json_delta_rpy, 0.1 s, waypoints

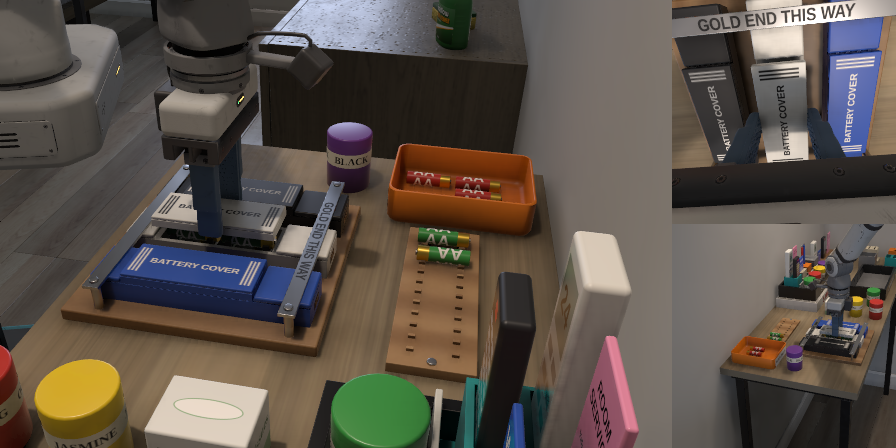R 330 -394 59, 0 0 -100, -33 -94 0, 45. Camera 350 -929 376, 14 83 -53, 99 -15 2

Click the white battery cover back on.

{"arm": {"position": {"x": 0.6, "y": -0.9, "z": -13.5}, "grip": 0.31}}
